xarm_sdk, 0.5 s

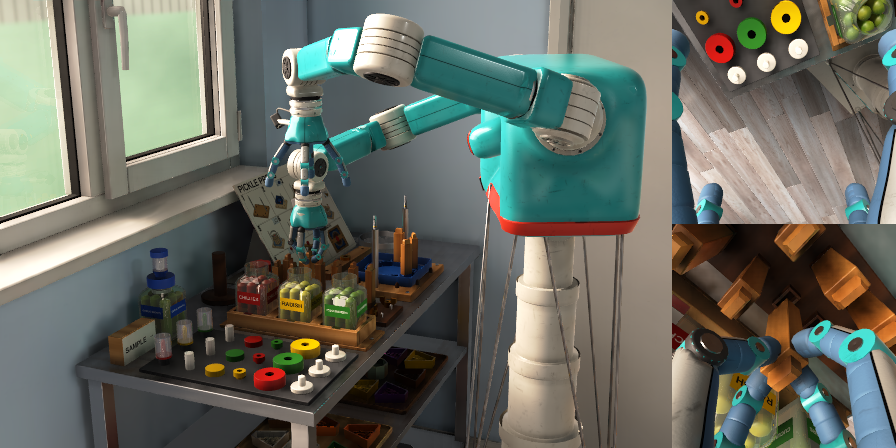R 504 -173 128, 1 0 -100, -93 37 -1, 9, tips 0 -12 119, 16 0 121, 0 11 120, -15 0 121. L 479 104 369, 0 0 -100, 0 -100 0, 126, tips 0 73 123, 73 0 123, 0 -73 123, -73 0 123. Base. Camera 346 1711 732, 5 -96 -27, -100 -5 -1
right.set_servo_cartesian([503.6, -172.6, 128.4, -179.3, 0.1, -111.9])
right.set_gripper_position(63)
right.move_thumb(0.0, -11.6, 119.5)
right.move_index(15.6, 0.0, 121.4)
right.move_middle(0.0, 11.2, 120.1)
right.move_ring(-15.0, 0.0, 121.2)
left.set_servo_cartesian([479.3, 104.4, 369.0, 180.0, 0.1, 0.0])
left.set_gripper_position(850)
left.move_thumb(0.0, 72.7, 123.1)
left.move_index(72.8, 0.0, 123.1)
left.move_middle(0.0, -72.8, 123.1)
left.move_ring(-72.8, 0.0, 123.1)
base.move(0.0, 0.0, 0.0)

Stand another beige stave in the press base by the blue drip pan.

right.set_servo_cartesian([502.2, -217.2, 220.7, -180.2, -0.4, -124.3])
right.set_gripper_position(0)
right.move_thumb(0.0, 9.7, 103.1)
right.move_index(-21.9, 0.0, 88.7)
right.move_middle(0.0, -22.4, 89.5)
right.move_ring(21.6, 0.0, 88.7)
left.set_servo_cartesian([479.3, 104.3, 369.1, 180.0, 0.0, 0.0])
